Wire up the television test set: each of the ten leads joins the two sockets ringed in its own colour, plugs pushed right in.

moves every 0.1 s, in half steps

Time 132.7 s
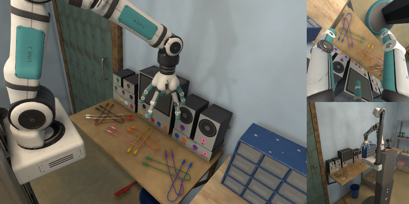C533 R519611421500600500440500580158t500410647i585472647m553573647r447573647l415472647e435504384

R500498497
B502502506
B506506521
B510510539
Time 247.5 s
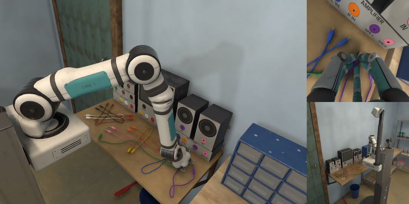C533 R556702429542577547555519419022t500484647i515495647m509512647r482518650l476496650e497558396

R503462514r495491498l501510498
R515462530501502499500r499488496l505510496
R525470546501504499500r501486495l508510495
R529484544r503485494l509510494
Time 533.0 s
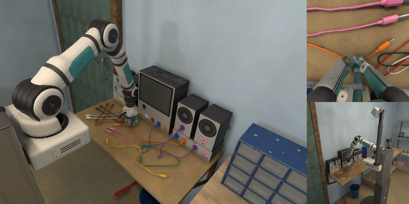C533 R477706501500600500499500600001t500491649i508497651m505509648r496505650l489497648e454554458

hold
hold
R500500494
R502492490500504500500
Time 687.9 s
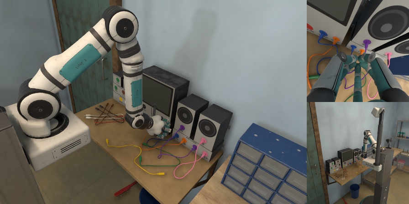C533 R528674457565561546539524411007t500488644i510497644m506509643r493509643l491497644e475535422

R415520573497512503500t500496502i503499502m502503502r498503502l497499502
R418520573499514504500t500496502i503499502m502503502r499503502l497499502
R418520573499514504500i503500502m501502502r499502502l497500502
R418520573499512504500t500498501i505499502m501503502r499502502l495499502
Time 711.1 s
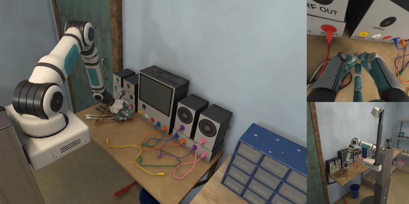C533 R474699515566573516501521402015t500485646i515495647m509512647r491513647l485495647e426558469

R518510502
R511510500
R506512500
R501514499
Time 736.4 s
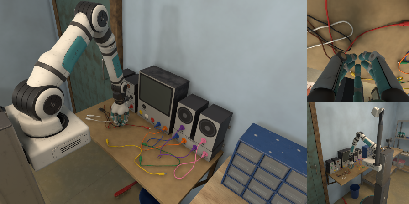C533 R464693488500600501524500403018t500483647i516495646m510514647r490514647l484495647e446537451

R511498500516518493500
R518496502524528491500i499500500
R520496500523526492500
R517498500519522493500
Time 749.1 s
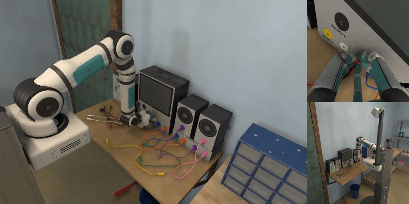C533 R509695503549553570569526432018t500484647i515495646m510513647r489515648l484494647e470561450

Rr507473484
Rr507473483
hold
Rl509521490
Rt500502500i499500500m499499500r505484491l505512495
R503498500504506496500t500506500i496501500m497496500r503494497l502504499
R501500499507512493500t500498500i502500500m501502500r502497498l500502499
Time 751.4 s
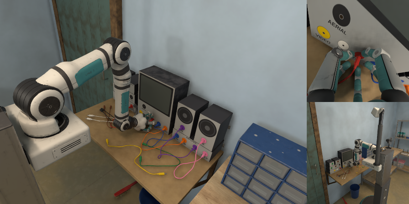C533 R508699502562543566561527425039t500473647i527491647m516522647r483523647l473491646e467571456

R500500497t500502500i498500500m499499500r501499500l500500501
R501500499t500503501i497501501m498498501r502498501l502501501
Rt500502502i499500502m499499502r501499502l502501502
Rt500504500i496501500m498497500l504501500
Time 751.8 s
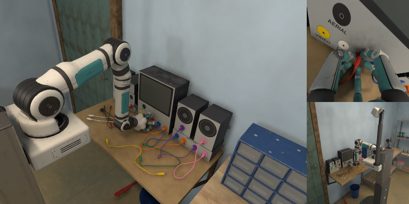C533 R508699502562543566561527425031t500477647i523492647m514519647r486520647l476492647e467571456

Rt500505500i495502500m497496500r503496500l505502500
Rt500506500i495502500m497496500r503496500l505502500
Rt500505500i495502500m497496500r503496500l505502500
Rt500505500i495502500m497496500r503496500l505502500
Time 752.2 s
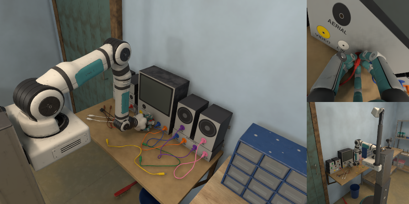C533 R508699502562543566561527425020t500484647i518494647m511515647r489515647l481494647e467571456

Rt500506500i495502500m497496500r503495500l506502500
Rt500505500i495502500m497496500r503495500l506502500
Rt500502500i494502500m497495500r503495500l506502500
Rt500500499i494502499m497495499r500499499l502500499
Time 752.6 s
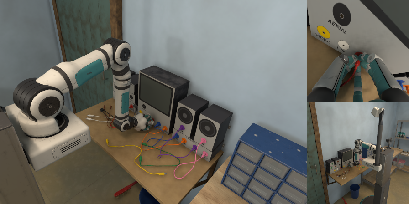C533 R508699502562543566561527425012t500488648i513496648m508511647r491512648l486496648e467571456

Rt500508496i491502495m495493495r506492494l510503494
Rt500518489i478507484m487482485r514480484l523508484
Rt500522487i474509479m484478480r518476480l528510479
Rl527509480
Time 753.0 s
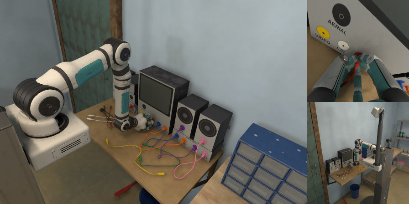C533 R508699502562542566561527426008t500489647i511497646m507509646r492511647l488496647e467571456

Rt500522485i472509478m483476478r518474478l530510477
Rt500524483i469509475m481474475r520472474l532510474
Rt500526481i467510471m480472471r521470470l535511470
hold
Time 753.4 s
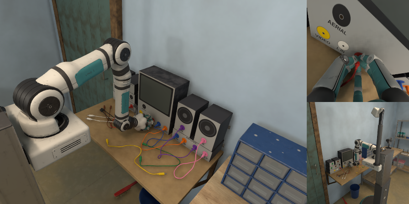C533 R508699502562542566561527426007t500490646i511497646m507509646r493511647l489496646e467571456

hold
R503500500
R506500503
R510500507
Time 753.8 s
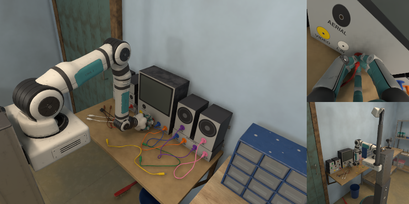C533 R509699503562542566561527426007t500490646i511497646m506509646r493511647l489496646e467571456

R513500510
R515500513
R517500514
R518500516
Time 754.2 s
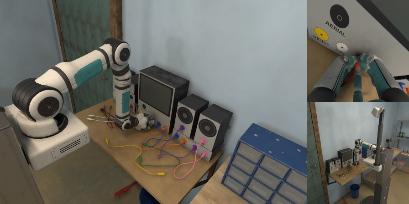C533 R510699504562542566561527425007t500490646i510497646m506509646r493511647l488496646e467571456

R518500516
R518500516
hold
hold
R514500512
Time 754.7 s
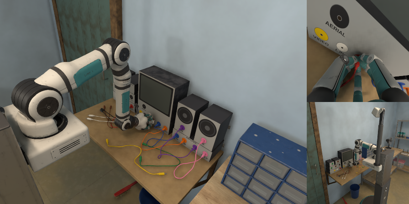C533 R510699504562543566561527426007t500490646i510497646m506509646r493511647l488496647e467571456

R510500507i468510473m481472473r521470471l534511471
R508500506t500516488i478507482m487481482r515479481l524508481
R506500503t500497497i498500495m499498495r502496494l503501494
R504500501t500484500i514495500m509511500r492510499l487496499
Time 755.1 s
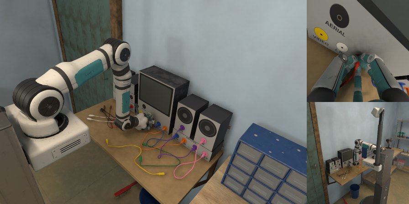C533 R510699504562542566561527426010t500488645i512496644m507510644r492511645l487495645e467571456

R501498499t500482502i516494502m510514502r491512501l485495501
Rt500484502i518494503m511515503r490514502l484496502
R499494496i515495504m505507502r495507502l488497502
R499494496t500497500i514495503m501501500r499502500
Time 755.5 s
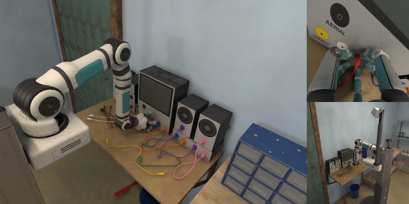C533 R509699503562543566561527425043t500470647i523493644m517524647r483524647l471491647e467571456

R499490496t500501500i513496504r501499500
R497486494t500502500i511496503
R495480491t500502500i510497503l500500501
R490470487l501500500
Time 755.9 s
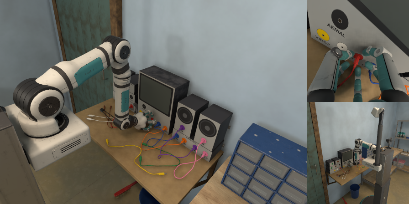C533 R508696502562543566561527425040t500472647i532489647m516523646r484523646l469490647e466569456

R485460484497500503500t500501500i503499501m499499500r501499500
R473456481494500506500t500502500i494502499r501498500l505502499
R465456481491500508500m499499500l506502499
R468464487488500511500i493502499
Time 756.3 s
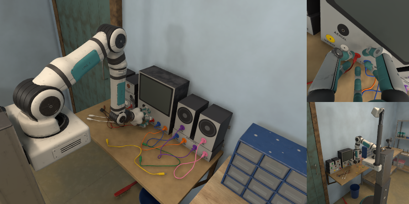C533 R502687498560549564560526424037t500474647i529490647m515522646r484521646l474492646e462557454

R476476490488502511500i497501499l501500500
R487488493493500507500t500504498i494502498m497495498r504495498l505501498
Rt500501500i497501500m500499500r500501500l501500500
Rt500499501r500501501
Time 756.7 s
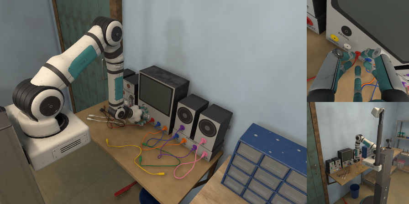C533 R500686497557554561558525423032t500476646i525492646m514519646r486519646l477492646e459550452

Rt500498501m501502501r498502501
Rl499500501
hold
Rt500502500i499500500m499499500r501499500l501500500
R494498494499500501500t500501500m500499500
R487496490496498504500t500507497i490503496m494492496r507491496l510503496
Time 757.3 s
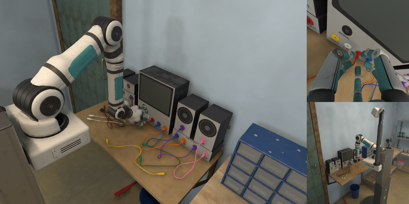C533 R499686497557556561558525423033t500475647i524492646m514520646r485520647l476492646e459550452

R469490482487494510500t500501500i499500500m500499500r501499500l501501500
R451488478478488515500t500503499i496501499m498497499r503497499l504501499
R435490482471482519500t500510495i487505493m492489493r508489492l513505493
R428494486467478521500t500501500i499501500m499499500r501499500l501500500
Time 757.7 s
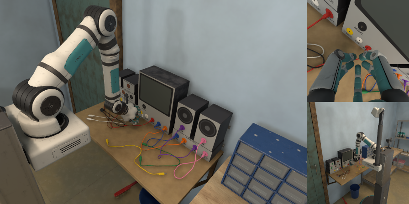C533 R487684493543572555564518425014t500483643i514495642m509512642r492511642l486496642e454540449

R424498490464474521500t500497503i504499503m503504503r497504503l495499503
R424500493466472519500t500493504r494508505
R425502494464472518500i505498502
R427502496463470516500t500499500
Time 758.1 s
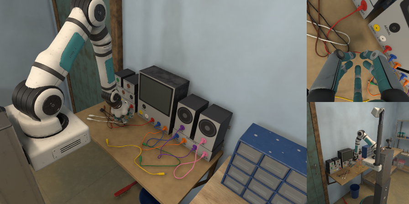C533 R469686492523589539577509436029t500477647i521493647m513518647r487518646l479493647e445531446

R429504499464468515500
R431506500464468515500
R434510500463468513500
R441512502464470512500
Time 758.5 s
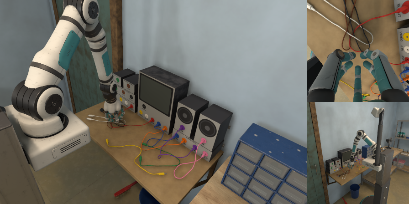C533 R454688491506598516589502455030t500477647i522493646m513518647r487518647l478493647e438530447

R450516500470476509500
R466516499477482508500
R483512497484488507500
R493508498493494504500
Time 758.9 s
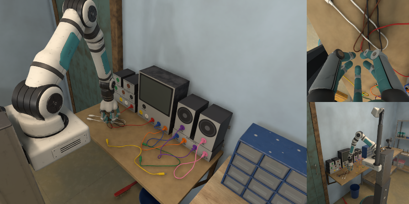C533 R447691491500600501594500467030t500477647i522493646m513518647r487519647l478493647e435534452

hold
R500500497500500500500
hold
hold
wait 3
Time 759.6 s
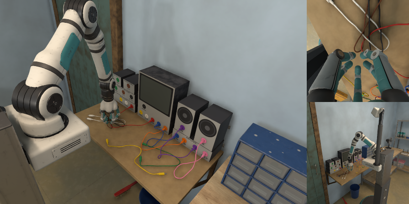C533 R447692491500600500594500467030t500477647i522493646m513518647r487519647l478493647e435535453

R494500506500504500500
R490502513500508500500
R488508517500510500500
R487512518500510500500
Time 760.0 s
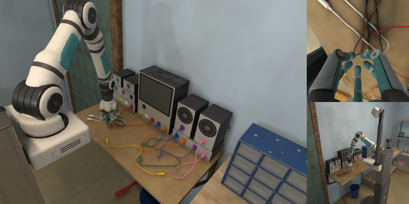C533 R445693494500600500593500462030t500477647i522493646m513518647r487519647l478493647e434536455

R486518517500510500500
R488522514500510500500
R493526510
R496526504501502501500
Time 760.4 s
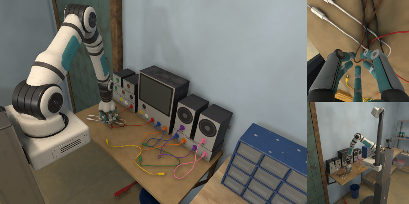C533 R443698498500600500590500456030t500477647i522493646m513518647r487519647l478493647e433541459

R497524500501502501500
R499518499
R500512497
R500506497
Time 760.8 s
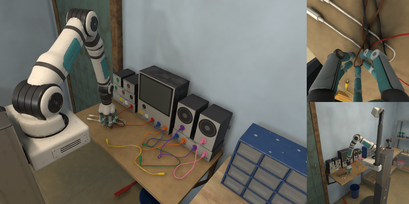C533 R443703498500600500589500455030t500477647i522493646m513518647r487519647l478493647e433545461

R500502497
hold
Rt500502500i499500500m499498500r501499500l502500500
Rt500505500i496501500m497496500r503496500l506501500
Rt500505500m497496500
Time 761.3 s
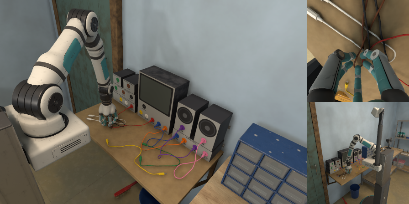C533 R443703498500600500590500455026t500479647i521493646m513517647r487518647l480493647e434546461

Rt500505500i496502500m497496500r503496500l506502500
Rt500505500i496502500m496495500r503496500l506502499
Rt500505500i496502500r503495500l506502499
Rt500505500i495501500m496495499r503495499l506502499
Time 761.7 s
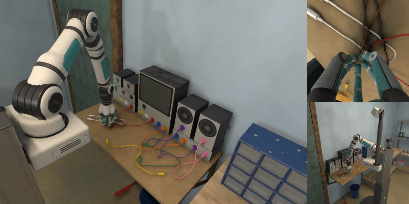C533 R443703498500600500590500455015t500486647i517495647m509512647r491514647l486495647e434546461

Rt500505499i495501499m496495499r504494499l506502499
Rt500506499i494502499m497495499r504494499l506503499
Rt500506500i493502499m497496500r504493499l507503499
Rt500506500m496495502r505492499l509503501
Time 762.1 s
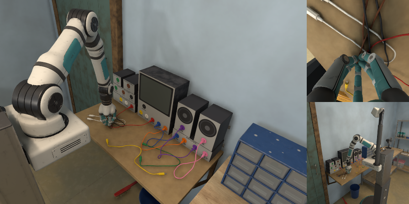C533 R443703498500600500590500455006t500490647i515496649m506507647r492512649l488496649e434546461

Rt500507499i491502498m496495502r502496498l510503500
Rt500509499i489503499m495493499l507502497
Ri490502500m495494497l505501494
Ri488503498
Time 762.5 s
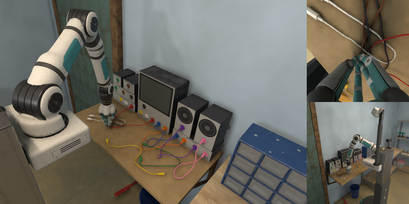C533 R442703498500600500590500455002t500494650i512497651m504506650r493511649l488497651e434546461

Ri488503496
Rt500509496i487503494m496494497r505492496l511503495
Rt500515491i478506487m490485490r511485489l521506489
Rt500522487i470509480m485477482r516478482l529508482
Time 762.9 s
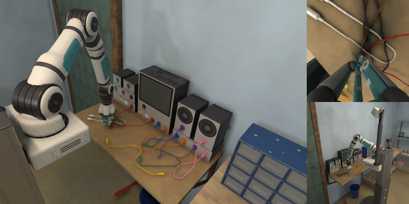C533 R443703498500600500590500455000t500496649i511498652m503506650r493510649l490498649e434546461

Rt500523486i466510477m482473479r517476480l531509480
hold
Rl531508479
Rt500522486
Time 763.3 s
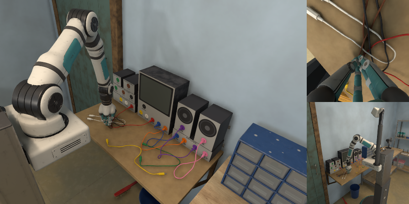C533 R443703498500600500590500455000t500496649i510499651m503506650r493510648l490499650e434546461

hold
hold
R500496497t500519488i470508480m485476482r515479483l527507481
R500492497t500505495i486503489m495490491r507491491l512502490
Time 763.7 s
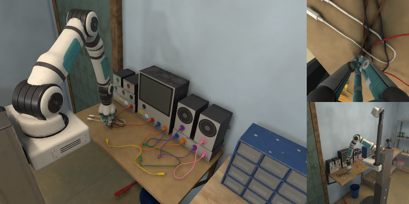C533 R443703498500600500590500455000t500496649i510498651m503506650r493510648l490499650e434545461

Rt500487498i507496497m506506497r497504497l494496497
R500496497t500482499i514494497m511513497r493509498l488494497
Rt500481500i510496496m510512498r493510500l488495497
Rt500489500r495507501l492497499
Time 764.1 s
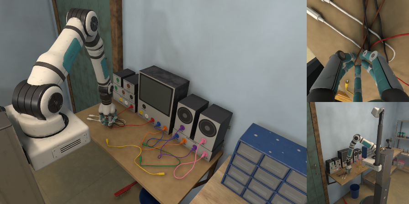C533 R442702498500600500590500455026t500478648i520494647m511516647r487517646l480493646e433545461

Rt500497499r498503501l496499500
Rm501502500l499500501
hold
R499500504
R497502508
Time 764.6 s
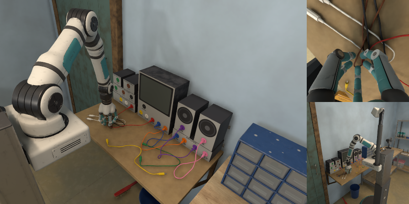C533 R442703499500600500590500455030t500477646i522493646m513518647r486519647l478493647e433545461

R499506504
R500508500
R500508497
R500506497
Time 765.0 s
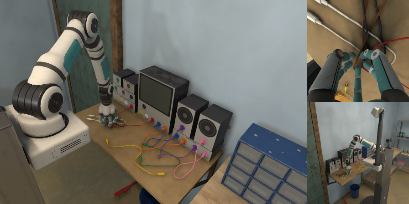C533 R442705499500600500590500455030t500477646i522493646m513518647r486519647l478493647e433547462

hold
hold
Rt500502500i499500500m499499500r501499500l502501500
Rt500505500i496501500m497496500r503496500l505502500
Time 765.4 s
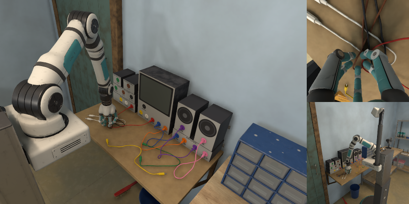C533 R442705500500600500590500455029t500478647i522493646m513518647r486519647l479493647e433547462

hold
Rt500505500i496501500m497496500r503496500l505502500
Rt500505500i496501500m497496500r503496500l505502500
Rt500505500i496501500m497496500r503496500l505501500
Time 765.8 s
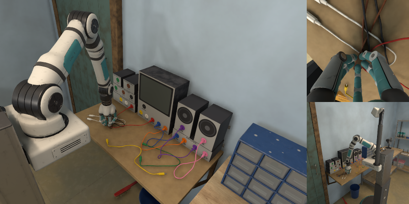C533 R442705500500600500590500455017t500485647i517494647m510513647r490514647l484495647e433547462

Rt500505500i496501500m497496500r503496500l506501500
Rt500505500i495502500m497495500r504495500l506502500
Rt500505500i495502500m497495500r504494499l507502499
Rt500506499i494502499m496495499r504493498l508503498
